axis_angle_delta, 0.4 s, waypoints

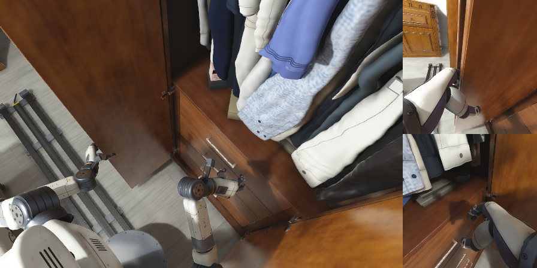R 622 -56 1157, 63 25 -73, 37 -93 0, 52, tips 14 13 125, 24 80 126, 6 80 125, -10 40 66, -21 39 60. L 331 433 925, 71 3 -70, 3 -100 0, 64, tips 15 -8 124, 21 -86 126, 4 -87 125, -13 -87 121, -28 -89 109. Base. Camera 305 -137 2224, 29 25 -92, 75 -66 6

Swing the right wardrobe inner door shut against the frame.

right position: 0.0 0.0 0.0; gripper: 5.2; thumb: -0.1 0.0 0.0; index: 0.0 0.1 0.0; ring: 0.0 0.0 0.0; little: 0.0 0.0 0.0
left position: 0.6 -3.5 0.0; rotation: 0.76 -0.07 0.65 0.2; gripper: 6.4; thumb: 0.0 0.0 0.0; index: 0.0 0.0 0.0; middle: 0.0 0.0 0.0; ring: 0.0 0.0 0.0; little: 0.0 0.0 0.0
base: 0.0 0.1 0.0
